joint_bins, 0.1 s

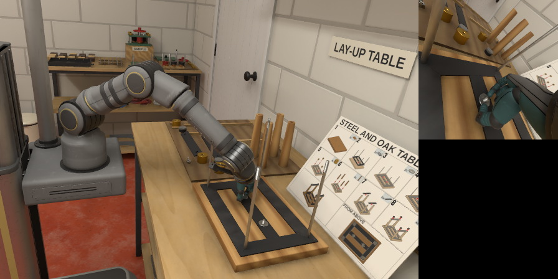R joints 42 49 2 77 45 54 -104, 513 -247 27, 1 1 -100, 81 58 2, 11, tips 15 22 91, 14 55 92, 5 37 56. Torso joints 522. Base. Camera 93 -968 571, 34 85 -40, 94 -33 9

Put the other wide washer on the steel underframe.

128 128 128 128 128 128 128 26 128 128 128 128 128 128 128 128 128 128 128 128 128
